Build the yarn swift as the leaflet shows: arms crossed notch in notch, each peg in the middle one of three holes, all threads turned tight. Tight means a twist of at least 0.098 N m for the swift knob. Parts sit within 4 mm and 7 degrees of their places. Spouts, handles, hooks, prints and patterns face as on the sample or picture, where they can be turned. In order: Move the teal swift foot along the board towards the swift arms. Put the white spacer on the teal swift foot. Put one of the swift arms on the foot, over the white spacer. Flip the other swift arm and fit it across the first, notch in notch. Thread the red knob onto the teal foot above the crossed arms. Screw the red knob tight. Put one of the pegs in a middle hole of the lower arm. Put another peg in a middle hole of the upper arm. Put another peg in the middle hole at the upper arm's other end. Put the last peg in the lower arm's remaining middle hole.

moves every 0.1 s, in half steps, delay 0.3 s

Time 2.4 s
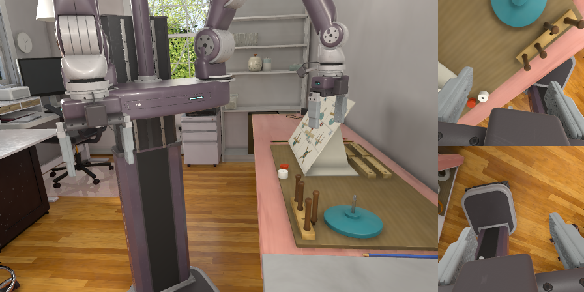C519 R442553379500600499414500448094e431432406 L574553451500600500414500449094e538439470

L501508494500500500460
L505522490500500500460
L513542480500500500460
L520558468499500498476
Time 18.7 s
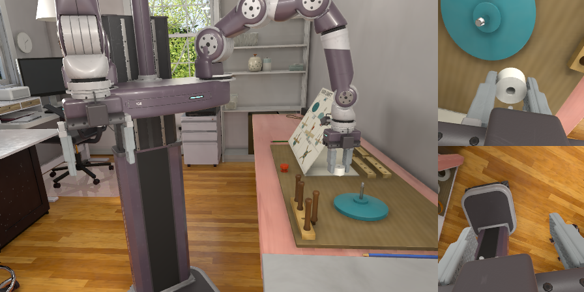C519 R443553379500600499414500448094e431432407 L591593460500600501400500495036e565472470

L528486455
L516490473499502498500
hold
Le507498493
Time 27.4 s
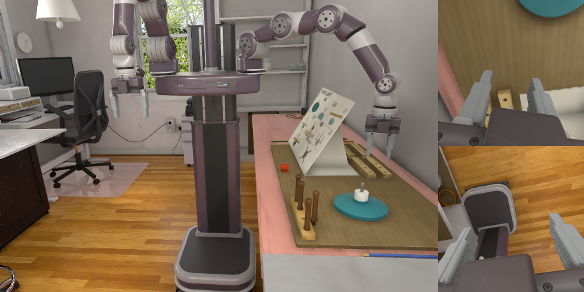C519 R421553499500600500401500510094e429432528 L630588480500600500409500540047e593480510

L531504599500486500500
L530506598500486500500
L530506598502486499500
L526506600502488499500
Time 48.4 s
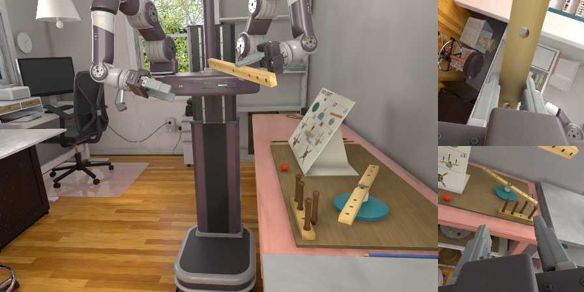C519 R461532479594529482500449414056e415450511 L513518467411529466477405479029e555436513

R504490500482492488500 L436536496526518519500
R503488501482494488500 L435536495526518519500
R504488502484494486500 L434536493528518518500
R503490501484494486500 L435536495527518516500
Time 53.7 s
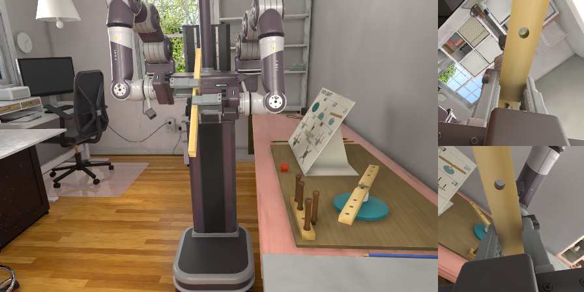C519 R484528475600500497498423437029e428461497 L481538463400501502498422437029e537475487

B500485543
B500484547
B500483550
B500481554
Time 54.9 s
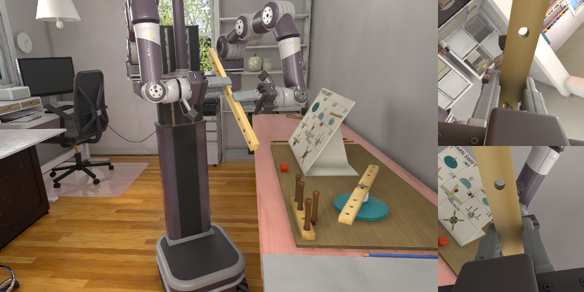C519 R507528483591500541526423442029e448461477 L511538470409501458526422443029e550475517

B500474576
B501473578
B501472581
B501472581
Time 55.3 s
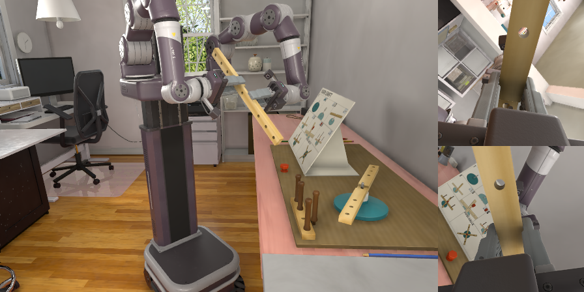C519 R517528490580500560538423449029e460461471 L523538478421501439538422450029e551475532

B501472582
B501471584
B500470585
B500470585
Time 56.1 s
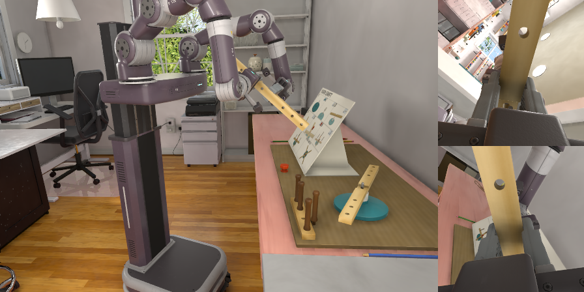C519 R532528513541500591558423474029e491461469 L543538506460501408558422475029e541475566

B501470588
B501470586
B501471585
B501471585
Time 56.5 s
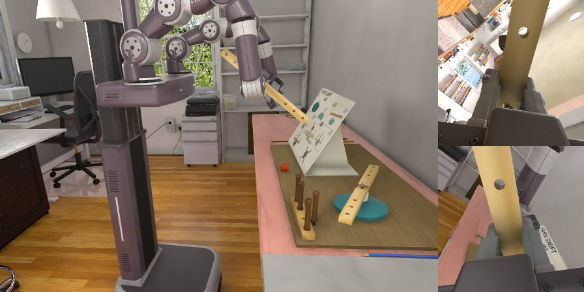C519 R535528527515500599563423491029e507461474 L547538523486501401562422491029e529475581

B501471584
B501471583
B500472582
B500472581
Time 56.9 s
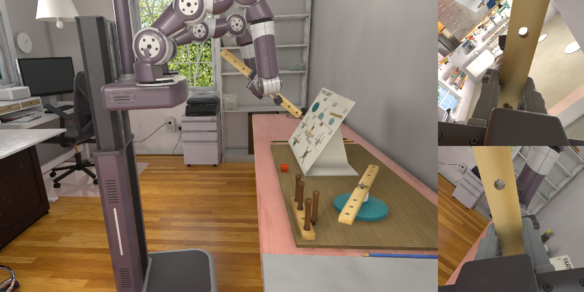C519 R534528542489500599563423507029e521461483 L547538541512501401563422507029e514475592

L497498499500500500500 B501473579
B501473577
B500474575
L499498498 B500475573
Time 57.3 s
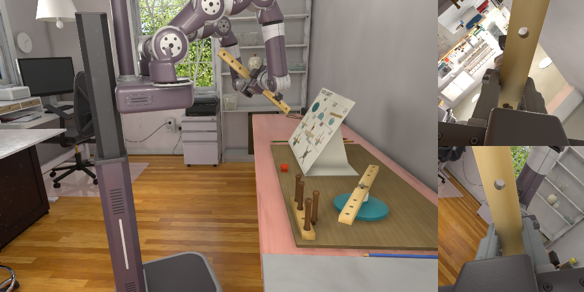C519 R529528555464500593559423523029e531461495 L542538557537501407559422523029e498475599

B501476570
B500476568
B500477566
B500478563
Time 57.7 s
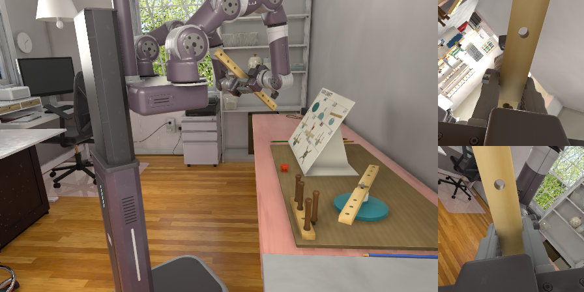C519 R522528565444500583552423536029e538461508 L534538571557501418552422535029e481475601

B500480559
B500481557
B500481555
B500482551
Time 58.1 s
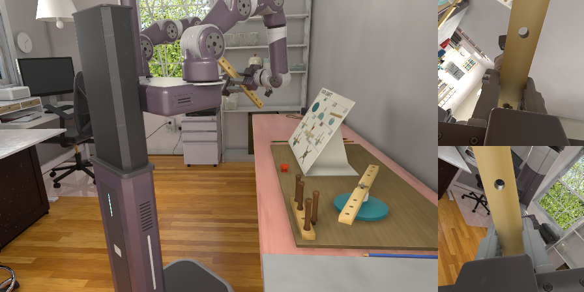C519 R514528573428500570544423545029e541461520 L525538581573501431544422545029e467474600

B500483547
B500485544
B500486540
B500487537
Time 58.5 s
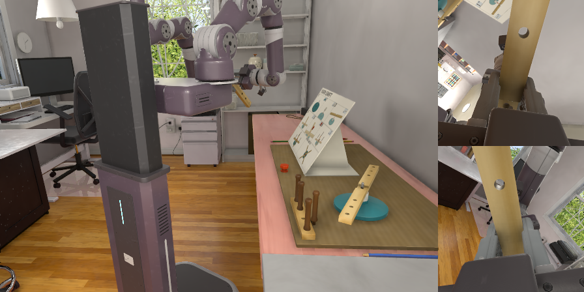C519 R506528578418500557536423552029e542461530 L516538587583501444536422552029e455474597

B500488534
B500490529
B500492525
B499493522
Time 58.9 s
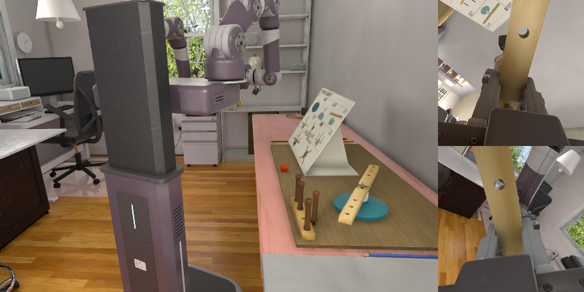C519 R500528581411500546529423556029e542461538 L508538591589501455529422556029e447474593

B499494518
B500495514
B500496510
B500498506
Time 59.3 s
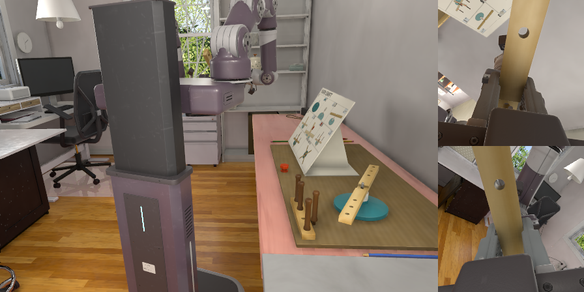C519 R496528583408500538525423558029e541461543 L503538594593501462524422558029e442474590

hold
hold
L498498497500500500527
hold
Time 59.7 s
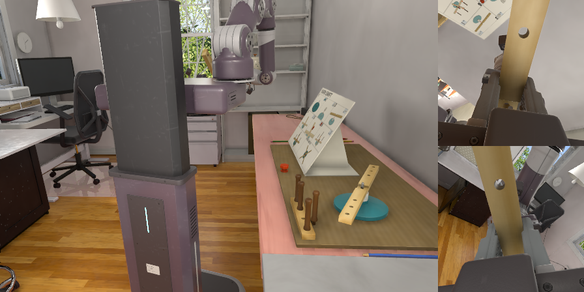C519 R494528583406500535523423559029e540461545 L501538594594501466522422559029e440474589

L501498497
hold
hold
R502498496 L493498500
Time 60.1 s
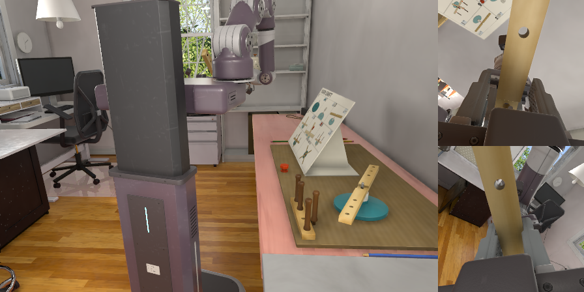C519 R494528583406500535523423559029e540461545 L501538594594501466522422559056e440474589

R507498496 L485498503
R513498494 L474498507
R521498491499502498500 L461498513
R530498480498506494500 L458500515502498503500
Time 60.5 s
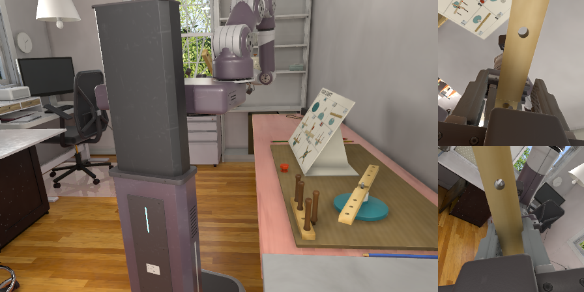C519 R494528583406500535523423559029e540461545 L501538594594501466522422559056e440474589

R542498466500510488500 L463502512507496510500
R555500453500516481500 L473506506512496518500
R565502442499520477500 L484508498515494524500
R567502438497522473500 L491510497518492529500
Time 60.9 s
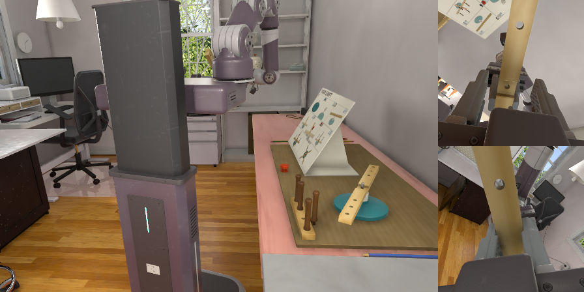C519 R499528581407502537522423560029e544460542 L493539597594502466523422559056e434474590

R565502439499524472500 L492510498520492530500
R562502441499524472500 L490510499520492530500
R564500444499526472500 L487512499520492530500
R562502445497526473500 L486512497521492529500
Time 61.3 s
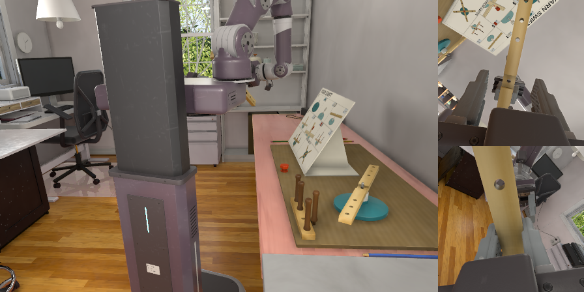C519 R513528569416517551518420557029e552451528 L489541598594521472533421552056e431465587

R561502446496524472500 L484512498521492529500
R557500449496524472500 L480516494520492530500
R557502449496524472500 L470522491521490529500
R557502449495524470500 L460528486523490528500
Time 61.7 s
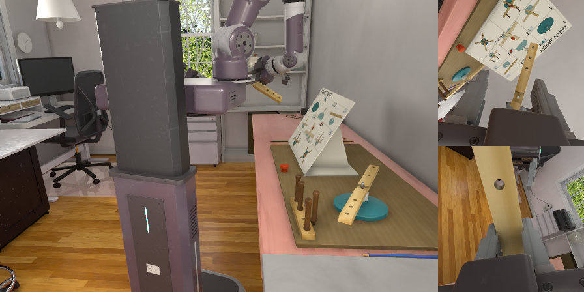C519 R527529557433534566513418555029e555442511 L487544598588545483548423542056e432454581

R557504449493524471500 L454534480521490529500
R553510446492524472500 L450536478521490529500
R549518442490524473500e465488453 L448536479520492527500e502492489
R546526439487524473500e475496473 L448536479521492529500e504492483
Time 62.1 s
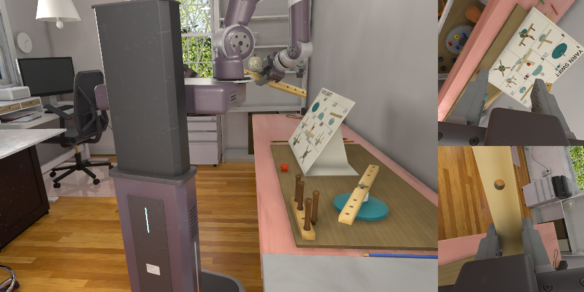C519 R540530546455548576506418556029e552434496 L480549597577564498561428534056e432446575

R542532437483524473500 L448534479521490529500
R540534433481524474500 L450532478520490530500
R539534432482524476500 L451530479520492530500
R539536432480524477500 L455522489518492531500
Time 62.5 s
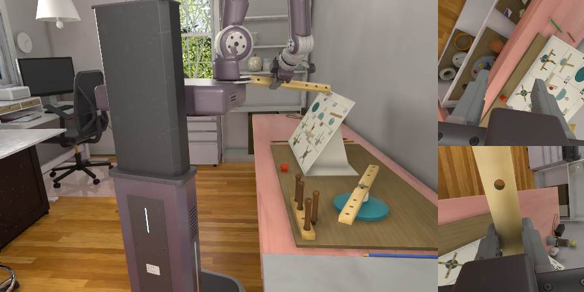C519 R551533533481560578501421561029e547431486 L470557592561578514573438528056e432444571

R539536432476522477500 L462508503519490533500
R541534431475522480500 L473490520515490533500
R540534429474522481500e472510487 L484472534509492532500e518484476
R539536425471524485500 L492462539497496528500
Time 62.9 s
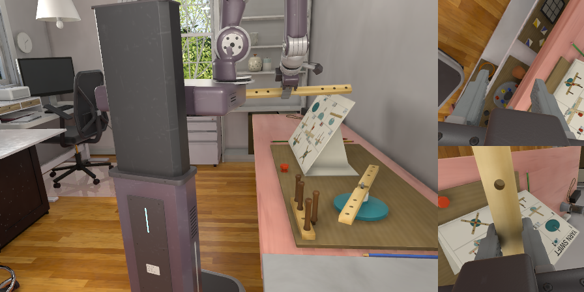C519 R560541519507571570500430571029e545432479 L459563588541586529584452525056e435444567

R538534426469524489500e488512493 L494460539485496524500
R539534425467522490500e501514494 L497460540477498520500
R540536422468522492500e505518497 L499460536470500517500
R541542423467522497500 L496462534468500513500
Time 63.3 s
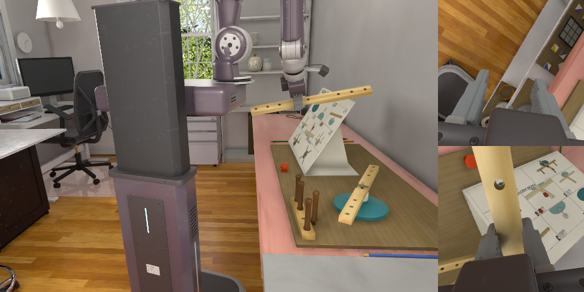C519 R569549503527581553505444583029e541435475 L455559593519592535592471528056e439438560

R541546431468524502500 L493464530469498511500
R544548436469524503500 L495470525473500510500
R545552437468524506500 L495478515481500507500
R547556441474524512500e525558510 L497488507491500504500e503504508
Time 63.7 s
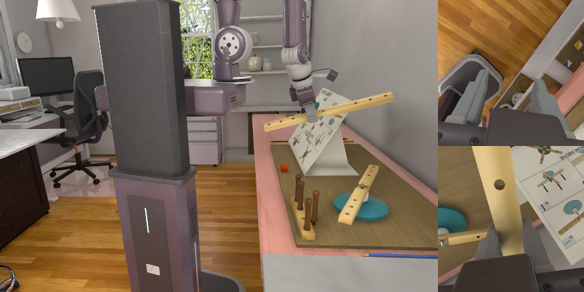C519 R578558486538588528517464592029e542439474 L454550601506599515594489532056e438434559

R545556445483524518500 L498496501497500502500
R543552448490520521500
R537544454497516521500 L499498498
R532538461501516521500
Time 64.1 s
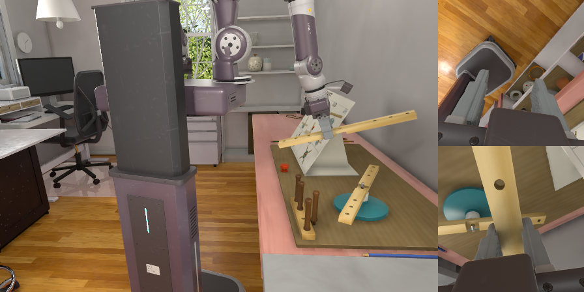C519 R588570473534594502535485592029e547450476 L453545605501600500594499534056e439435562

R525528469503512515500
R518518476502508511500
R515512483501506509500
R512514485501506509500e552512481 Le502500499
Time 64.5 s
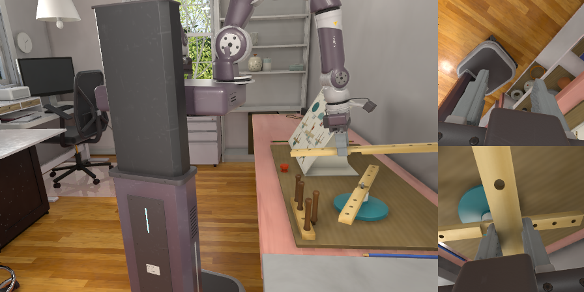C519 R596582464517598496550494587029e565458470 L454545605500600500594500534056e439436562

R510514482503506508500e544514479 Le499500498
R511518484503506508500
R515516486504506509500
R512512485503506508500
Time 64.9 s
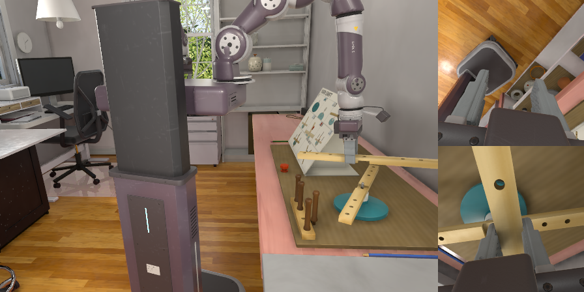C519 R599586460510599497554497584029e578461466 L454545605500600500594500534056e439436562

R506506491502504503500
R502500496500500500500
hold
hold
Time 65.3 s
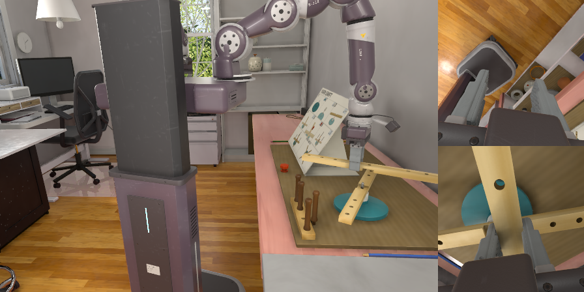C519 R602591457501600499559500581029e582466462 L454545605500600500594500534056e439436562

R497496499
hold
hold
L496500500
hold
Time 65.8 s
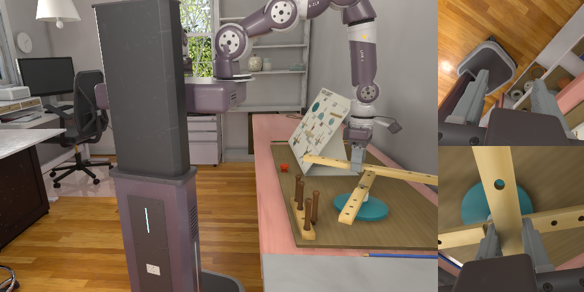C519 R602591456501600499559500581029e582466462 L454545605500600500594500534056e439436562

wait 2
R492498495
R484502489
R474504481
R469506477499500498500
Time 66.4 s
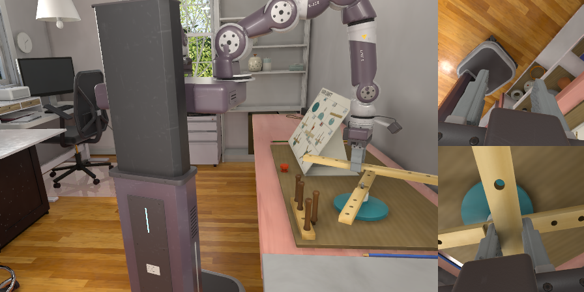C519 R602591456501600499559500581029e582466462 L453545605500600500594500534056e438436562

R474508481
R481512489
R490514495500498500500
R496516498
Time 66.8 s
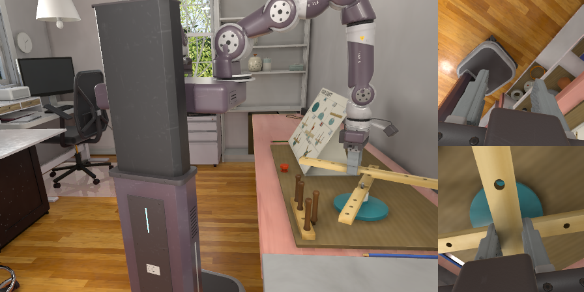C519 R597592453501600499559500581029e581467459 L453545605500600500594500534056e438436562

R499516498
R499516498
R499514498
R499514498
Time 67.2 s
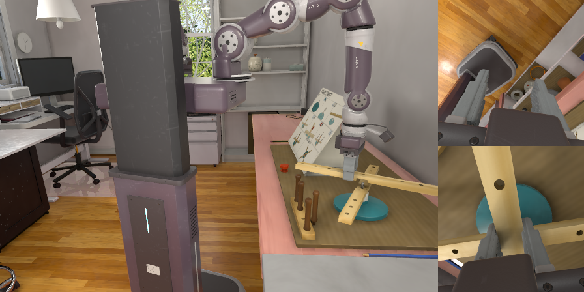C519 R595596451501600499558500582029e581470457 L453545605500600500594500534056e438436562

R497516499
R497516499
R500514500
R497512499
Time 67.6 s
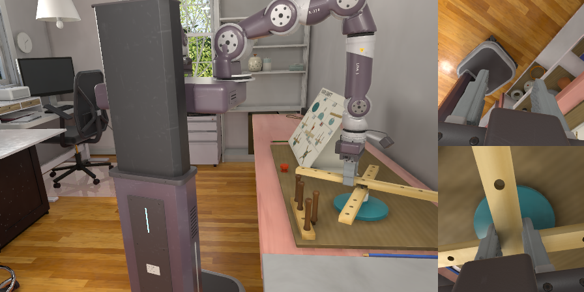C519 R595600451501600499558500581029e582474456 L453545605500600500594500534056e438436562

R497510499
hold
R500500500
hold
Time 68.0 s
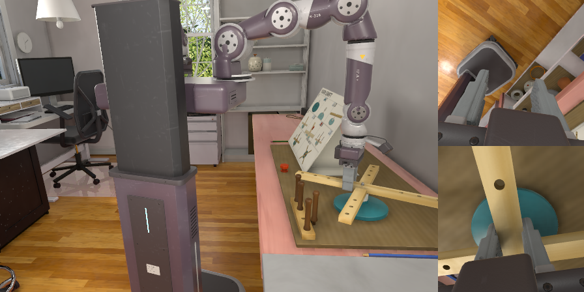C519 R595604451501600499558500581029e583477456 L453545605500600500594500534056e438436562

hold
hold
R497500499500500500526
hold
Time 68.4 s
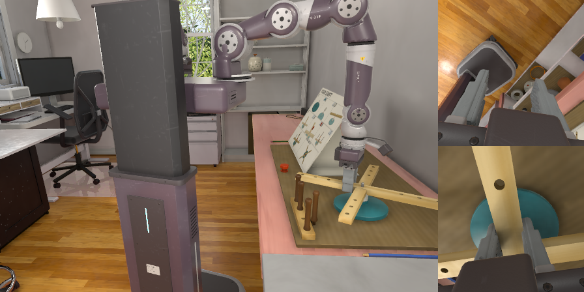C519 R595605451501600499558500581029e583478456 L453545605500600500594500534056e438436562

hold
hold
R497492499
R497484499
R497470502
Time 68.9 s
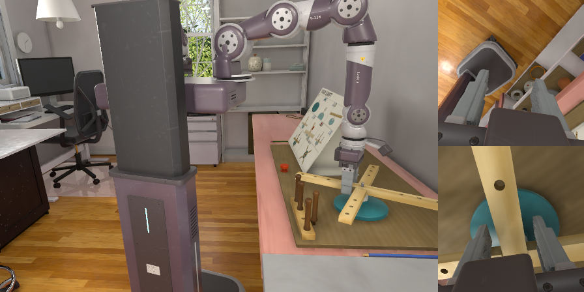C519 R595605451501600499558500582055e583478456 L453545605500600500594500534056e439436562

R498456504
R491454515
R484462534
R478476555
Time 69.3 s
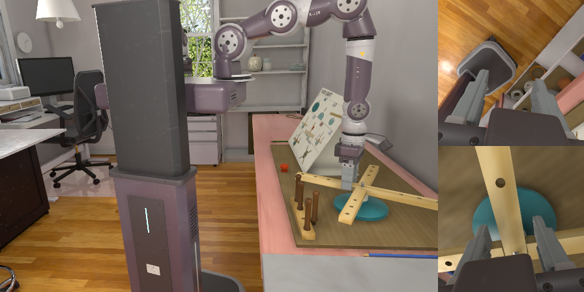C519 R595601451502600499558500581055e583475456 L453545605500600500594500534056e438436562

R473492565
R466500569500502500500
R462502577
R460502585
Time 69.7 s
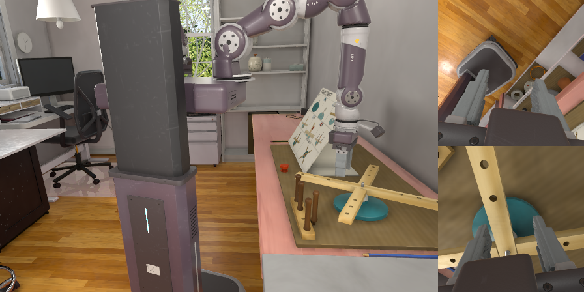C519 R592594460502600500558499582055e581467462 L453545605500600500594500534056e439436562

R458504589
R454506591
R456506590
R456506590503502501500
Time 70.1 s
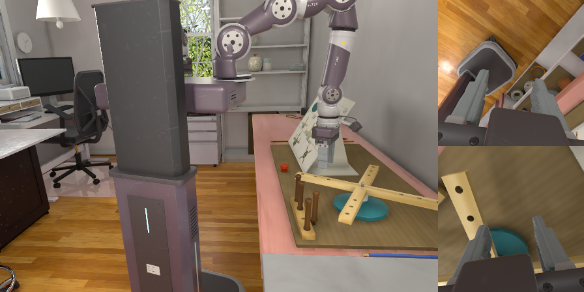C519 R584595478502600499559500581055e584467476 L453545605500600500594500534056e439436562

R458508589
R456508590
R458508587
R461508583
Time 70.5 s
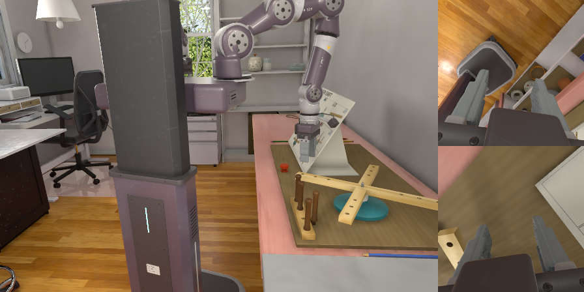C519 R576596496502600499559500581055e582469498 L453545605500600500594500534056e439436562

R469506563
R479504542
R490500521
hold
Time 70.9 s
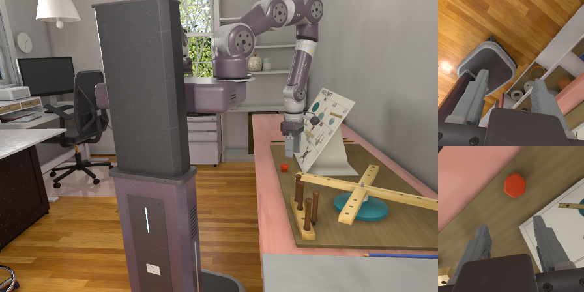C519 R567599517502600499559500580055e574471520 L453545605500600500594500534056e439436562

R500498500
hold
hold
hold
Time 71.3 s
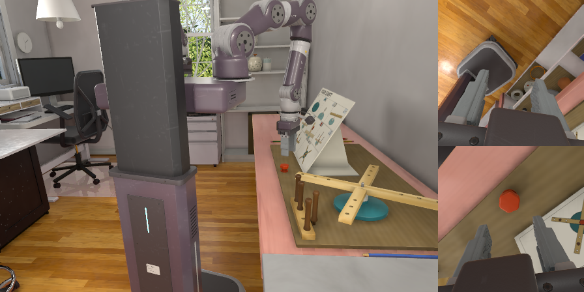C519 R565599521501600500559499580055e571472526 L453545605500600500594500534056e438436562

R496508500
R492518503501502502500
R488532508
R487542509
R487544506
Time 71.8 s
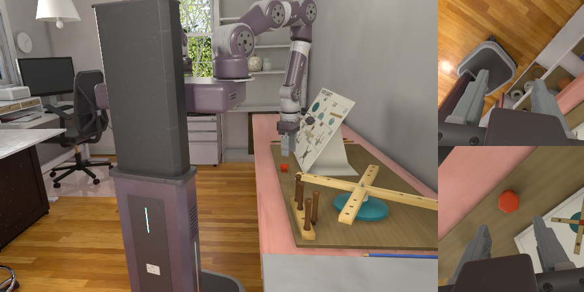C519 R565599521501600500559499580055e571473526 L453545605500600500594500534056e439436562

R491542504
R496538500
R497532499
R499524498
